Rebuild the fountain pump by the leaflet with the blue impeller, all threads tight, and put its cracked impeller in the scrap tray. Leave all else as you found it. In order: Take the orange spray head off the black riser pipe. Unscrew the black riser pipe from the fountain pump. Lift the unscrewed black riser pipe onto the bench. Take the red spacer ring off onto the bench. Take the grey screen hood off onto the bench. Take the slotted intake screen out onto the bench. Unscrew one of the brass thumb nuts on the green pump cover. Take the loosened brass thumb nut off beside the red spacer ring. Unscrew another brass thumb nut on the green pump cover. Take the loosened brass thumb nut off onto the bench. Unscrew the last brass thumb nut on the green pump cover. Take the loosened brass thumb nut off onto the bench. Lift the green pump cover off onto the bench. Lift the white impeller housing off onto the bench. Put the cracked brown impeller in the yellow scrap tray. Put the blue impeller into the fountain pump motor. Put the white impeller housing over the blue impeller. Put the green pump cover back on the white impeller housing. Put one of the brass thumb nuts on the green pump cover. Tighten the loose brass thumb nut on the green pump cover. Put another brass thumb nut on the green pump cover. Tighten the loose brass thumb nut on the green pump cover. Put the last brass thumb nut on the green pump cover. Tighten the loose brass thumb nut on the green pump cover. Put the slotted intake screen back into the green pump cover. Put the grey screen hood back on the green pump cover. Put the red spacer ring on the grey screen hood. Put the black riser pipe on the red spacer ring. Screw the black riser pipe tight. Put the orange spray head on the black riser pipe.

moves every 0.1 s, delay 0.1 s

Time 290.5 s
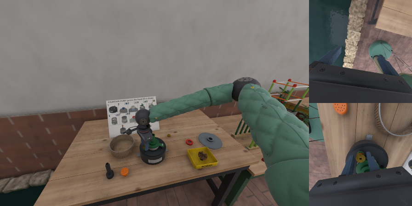C526 R487639375500600499439501579036e608545374 L344582280500600500598500522110e320575167

R501499499500447500500e495504502
R501498499500446500500
R501499499500445500500e495502502
R501499499500445500500
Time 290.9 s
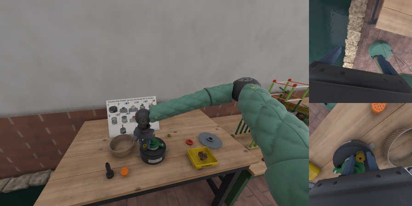C526 R487639375501600500400501510036e608545374 L344582280500600500598500522110e320575167

R501499499500445500500e497500501
R501499499500446500500
R501498500500445500500
R501498500500446500500e497501502
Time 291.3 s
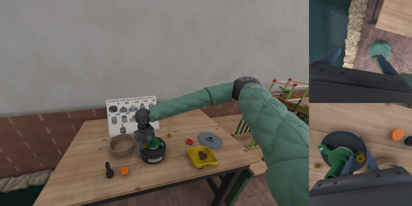C526 R487638375500600500426501432036e608544374 L344581280500600500598500522110e320575167

R501499499500450500500
R501499499500469500500
R502500499500490500500
hold
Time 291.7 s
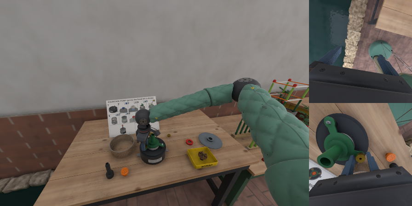C526 R487639375500600500476500403036e608546374 L344582280500600500598500522110e320575167

R501498499500500500464
hold
hold
hold
hold
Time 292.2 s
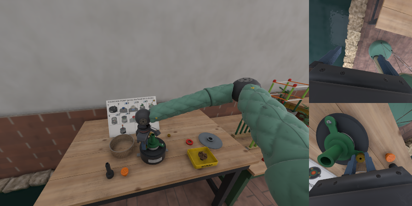C526 R487639375500600500476500403025e608546374 L344582280500600500598500522110e320575167

hold
R501499500500504500500
R501499500500523500500e494501502
R501499499500544500500
R501499499500552500500e497499501
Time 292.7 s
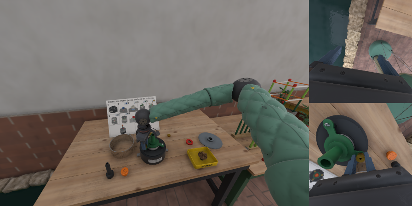C526 R487639375501600500462500408025e608546374 L344582280500600500598500522110e320575167

R501499499500554500500
R501499499500555500500
R501499500500555500500e496501502
R501499500500555500500
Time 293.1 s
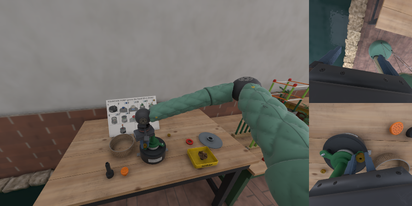C526 R487638375500600500407500464025e608545374 L344581280500600500598500522110e320575167

R501499500500553500500e495501502
R501499500500553500500
R501499499500554500500e497499501
R501499499500554500500
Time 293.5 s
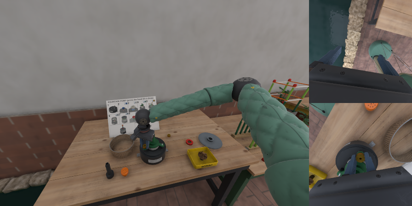C526 R487639375500600499407500535025e608545374 L344582280500600500598500522110e320575167

R501499499500554500500
R501499499500554500500e495502502
R501499499500554500500
R501499499500553500500e494501502
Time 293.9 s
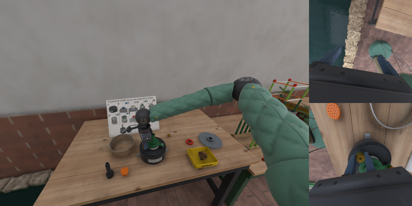C526 R487638375500600500473500596025e608545374 L344581280500600500598500522110e320575167

R501499499500554500500
R501499499500554500500e496499501
R501499499500553500500
R501499499500553500500
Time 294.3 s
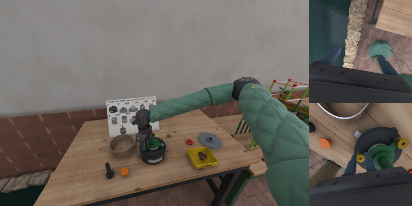C526 R487638375500600500553500585025e608544374 L344582280500600500598500522110e320575167

R501499499500554500500e495500502
R501499499500555500500
R501499499500554500500e495500502
R501499499500553500500
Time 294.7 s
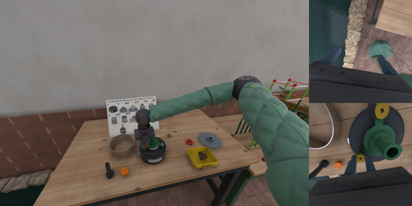C526 R487638375500600500598500518025e608544374 L344581280500600500598500522110e320575167

R501499499500554500500e495501502
R501499499500555500500
R501499499500550500500e494501502
R501499499500532500500
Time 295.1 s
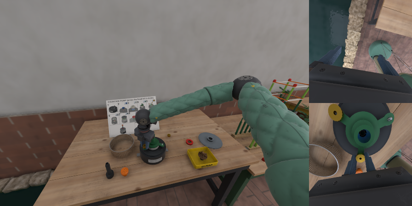C526 R487639375500600500581500441025e607544374 L344582280500600500598500522110e320575167

hold
hold
R501499499500500500500
R501499499500500500511
hold
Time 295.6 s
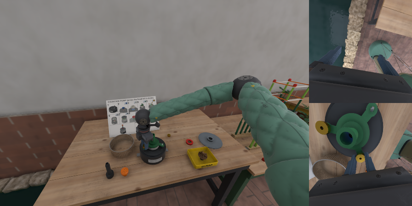C526 R487639375500600500561500421025e607543374 L344582280500600500598500522110e320575167

hold
hold
R501499500500496500500
R501499500500477500500
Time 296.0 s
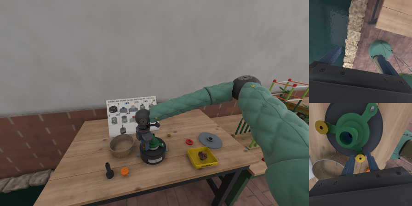C526 R487639375500600500562500421036e607543374 L344582280500600500598500522110e320575167

R501498499500457500500e498500501
R501498499500448500500
R501499499500446500500e496503502
R501499500500446500500
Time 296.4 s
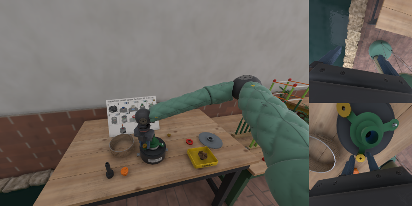C526 R487638375500600500596500473036e607543374 L344581280500600500598500522110e320575167

R501499500500445501500e499501501
R501499499500446501500
R501498499500446500500
R501499499500447500500e496502502
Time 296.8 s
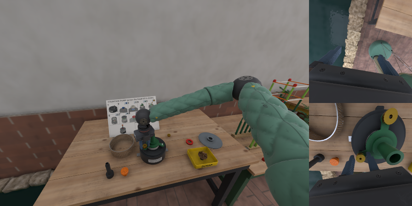C526 R487638375500600500584500554036e608544374 L344581280500600500598500522110e320575167

R501499499500447500500
R501499499500447500500
R502499499500446500500e498502501
R502499499500446501500
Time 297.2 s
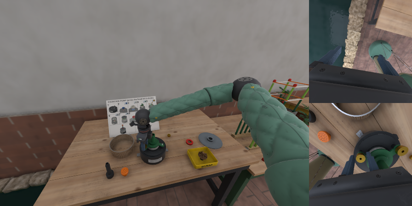C526 R487639375500600499518500598036e608545374 L344582280500600500598500522110e320575167

R501498499500445500500e496502502
R501498500500447500500
R501499500500445500500e496501502
R501500499500445500500
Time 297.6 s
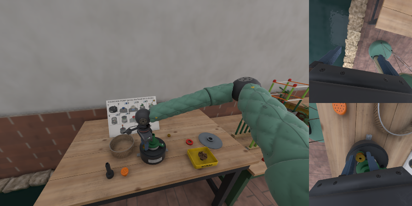C526 R487639375500600499439501579036e608545374 L344582280500600500598500522110e320575167

R501499499500447500500e495503502
R501499499500446500500
R501499499500445500500e496501502
R501499499500446500500
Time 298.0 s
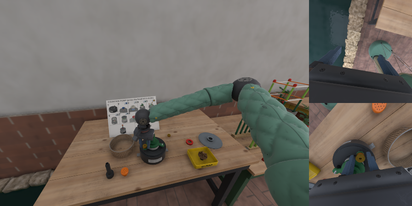C526 R487639375501600500402501519036e608545374 L344582280500600500598500522110e320575167

R501498499500446500500e498500501
R501499499500446500500
R501499500500446500500e496503502
R501498500500446500500
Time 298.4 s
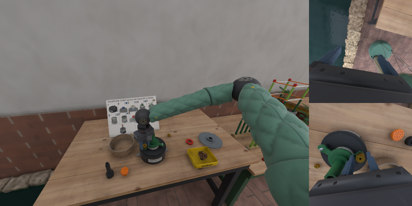C526 R487638375500600500426501432036e608545374 L344581280500600500598500522110e320576167

R501499499500450500500e495501502
R501500499500469500500
R501498499
R501498499500499500500
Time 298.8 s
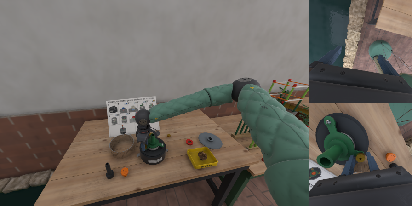C526 R487639375500600500476500403036e607546374 L344582280500600500598500522110e320576167

R501499499500500500464
hold
hold
hold
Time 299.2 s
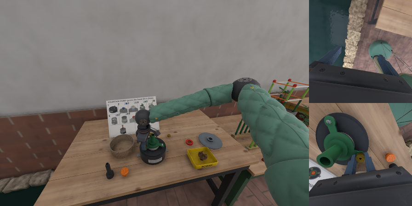C526 R487639375500600500476500403025e608546374 L344582280500600500598500522110e320576167

R501499499500504500500
R501499499500523500500
R501499499500544500500e498501501
R501499499500552500500
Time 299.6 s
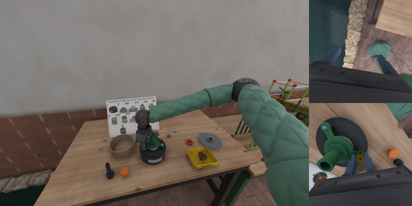C526 R487639375501600500454500411024e608546374 L344582280500600500598500522110e320575167

R501499499500554500500e496501502
R501499499500553500500
R501499499500554500500e495501502
R501499499500555500500
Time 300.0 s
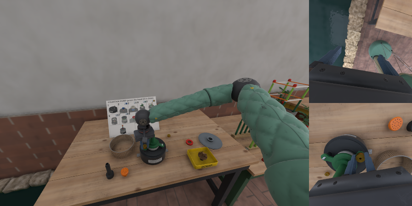C526 R487639375501600500403500474024e607546374 L344582280500600500598500522110e320575167

R501499499500554500500e497501501
R501499499500554500500
R501499499500555500500e498500501
R501499499500555500500
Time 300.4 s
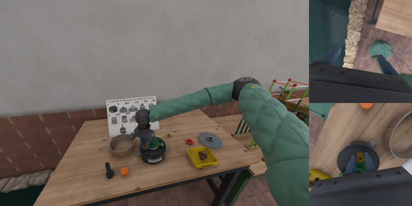C526 R487639375500600499416501554024e608545374 L344581280500600500598500522110e320575167

R501499499500554500500
R501499499500554500500e495501502
R500499499500554500500
R500499499500554500500e494501502
